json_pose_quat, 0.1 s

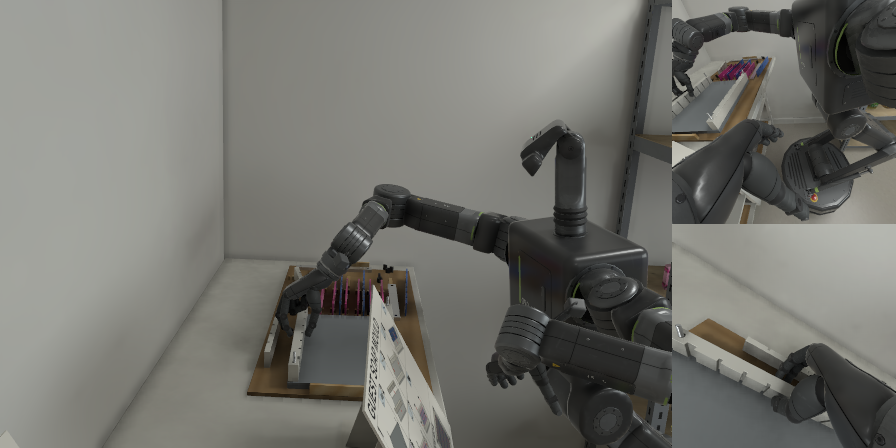R 575 -123 56, 4 16 -99, 98 -20 1, 24, tips 15 27 125, 24 65 126, 6 66 125, -10 43 56, -22 42 51. L 210 260 96, -50 -8 -87, -15 99 0, 96, tips 15 12 123, 21 -106 124, 4 -106 125, -13 -107 122, -28 -104 102. Base. Camera 740 1249 659, -17 -95 -25, -99 16 4
{"right": {"position": [0.575, -0.123, 0.056], "rotation": [0.048, -0.773, -0.629, -0.067], "gripper": 0.024, "thumb": [0.015, 0.027, 0.125], "index": [0.024, 0.065, 0.126], "middle": [0.006, 0.066, 0.125], "ring": [-0.010, 0.043, 0.056], "little": [-0.022, 0.042, 0.051]}, "left": {"position": [0.210, 0.260, 0.096], "rotation": [0.259, 0.072, -0.963, 0.020], "gripper": 0.096, "thumb": [0.015, 0.012, 0.123], "index": [0.021, -0.106, 0.124], "middle": [0.004, -0.106, 0.125], "ring": [-0.013, -0.107, 0.122], "little": [-0.028, -0.104, 0.102]}, "base": [0.000, 0.000, 0.000]}

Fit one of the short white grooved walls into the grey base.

{"right": {"position": [0.574, -0.123, 0.056], "gripper": 0.030, "thumb": [0.015, 0.024, 0.125], "index": [0.024, 0.070, 0.126], "middle": [0.006, 0.069, 0.125], "ring": [-0.010, 0.041, 0.062], "little": [-0.021, 0.040, 0.055]}}
